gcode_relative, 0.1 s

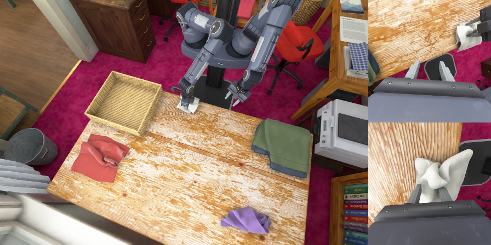R 471 -74 790, -1 0 -100, -100 -2 1, 43. L 442 184 933, 9 -25 -97, -43 -88 19, 50. Base. Camera 1032 140 1837, -38 -17 -91, -33 94 -4

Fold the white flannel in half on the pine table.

T1 G91 G1 X2.5 Y-0.3 Z0.2 A0.0 B0.0 C0.0 S48.0
